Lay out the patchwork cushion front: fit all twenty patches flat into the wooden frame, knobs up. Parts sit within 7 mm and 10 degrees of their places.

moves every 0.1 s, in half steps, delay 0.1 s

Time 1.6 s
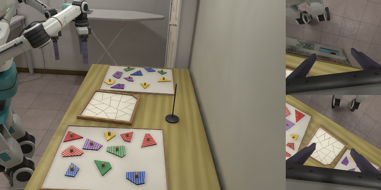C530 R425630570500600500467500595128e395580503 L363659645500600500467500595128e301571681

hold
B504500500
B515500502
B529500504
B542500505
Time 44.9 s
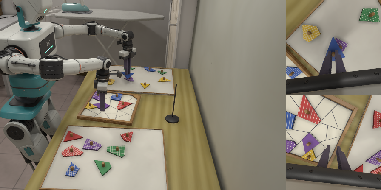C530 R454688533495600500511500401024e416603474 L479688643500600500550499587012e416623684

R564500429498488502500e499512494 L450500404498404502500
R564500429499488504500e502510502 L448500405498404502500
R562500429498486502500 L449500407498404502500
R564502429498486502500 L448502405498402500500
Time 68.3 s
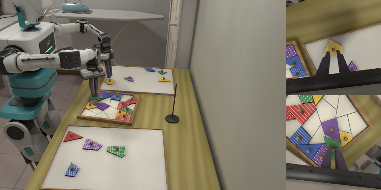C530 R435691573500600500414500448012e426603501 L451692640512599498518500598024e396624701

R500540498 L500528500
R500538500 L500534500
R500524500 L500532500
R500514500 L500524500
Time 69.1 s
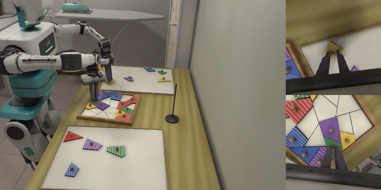C530 R435699573500600500414500448012e427607502 L451700640512599498518500598024e396627701

hold
R502502500500500500512 L500500500500500500476
hold
hold
hold
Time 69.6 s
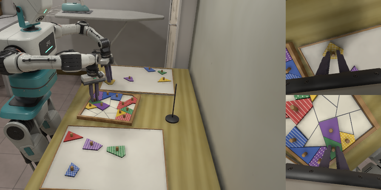C530 R435700572500600500414500448024e427607502 L451700640512599498518500598024e396627701

hold
hold
R500492500 L500490500
R500476500 L500474500
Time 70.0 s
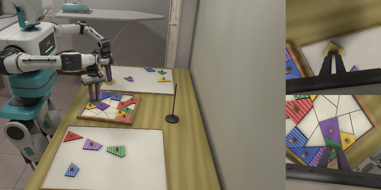C530 R435700572500600500414500448024e427607502 L451700640512599498518500598012e396627701

R503462493 L501458494500502500500
R506452482 L500448484500506502500
R516458462498502500500 L504454464500514500500
R527474435498502498500 L508472443500524500500
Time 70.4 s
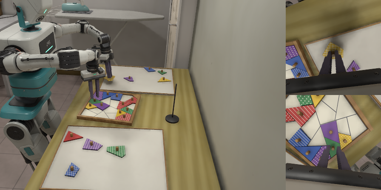C530 R437691570500600500414500448024e426603499 L451691638512599497521500598012e397624701

R536488410498502498500 L510488422500532500500
R544498392496502499500 L512496405500540500500e564500447
R548502383496502499500 L513498399500544500500
R550500381496502499500 L514500397500544500500
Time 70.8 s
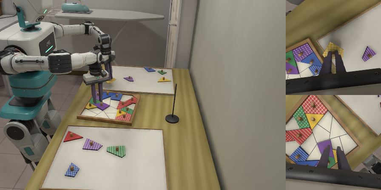C530 R445689549501600498414500450024e421601484 L453688620511599494546500589012e409625692

R550500381495502497500 L512500397500542498500
R550500381495502497500 L512500397500544498500
R548500381495502497500e463498451 L512500397498544498500
R550500381495502497500e464500457 L512500397498544500500
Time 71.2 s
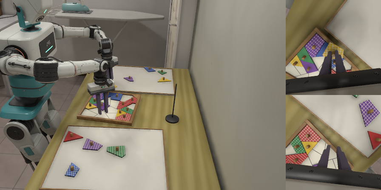C530 R456689523503600496413500451024e412603468 L456688597508599492573500569012e422626675

R550500383495502497500 L512500397498542500500
R548500381496502499500 L512500397500542498500
R548502381496502499500 L512500397500544498500e525494409
R548504381495502497500 L511504399498544498500e520490405
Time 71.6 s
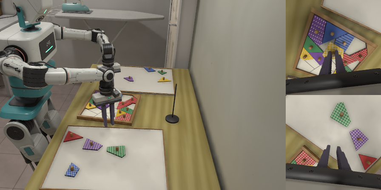C530 R467689497504600493412500452024e405604460 L459688575505599489591500541012e431626656

R545508390495502497500 L512508405498540498500e511498412
R540512403495502497500 L510510416500536498500
R533512425 L507510437500528498500
R522510452 L504510460498518498500
